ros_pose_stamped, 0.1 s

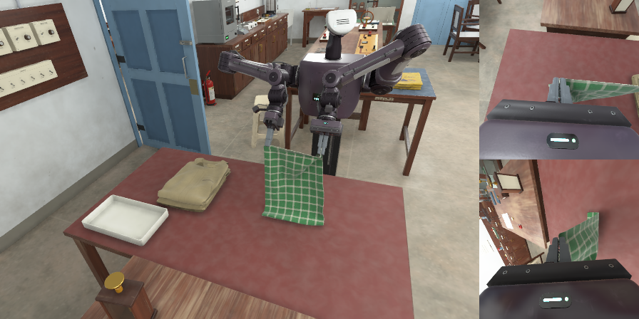R 516 -173 331, 68 0 -74, -74 -1 -68, 2. L 517 41 332, 67 0 -74, 0 -100 0, 2. Base. Camera 1483 148 932, -76 -36 -55, -38 92 -7
right_pose: {position: {x: 0.5160, y: -0.1735, z: 0.3311}, orientation: {x: -0.661, y: 0.657, z: -0.258, w: 0.257}}
right_gripper: {position: 0.0019}
left_pose: {position: {x: 0.5170, y: 0.0412, z: 0.3318}, orientation: {x: 0.933, y: -0.002, z: 0.359, w: 0.000}}
left_gripper: {position: 0.0020}
base: {forward: 0.0000, left: 0.0000, turn_left: 0.000}

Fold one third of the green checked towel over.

right_pose: {position: {x: 0.4946, y: -0.1738, z: 0.3111}, orientation: {x: -0.668, y: 0.663, z: -0.241, w: 0.239}}
right_gripper: {position: 0.0000}
left_pose: {position: {x: 0.4962, y: 0.0427, z: 0.3116}, orientation: {x: 0.942, y: -0.002, z: 0.334, w: 0.001}}
left_gripper: {position: 0.0000}
base: {forward: 0.0000, left: -0.0001, turn_left: 0.000}
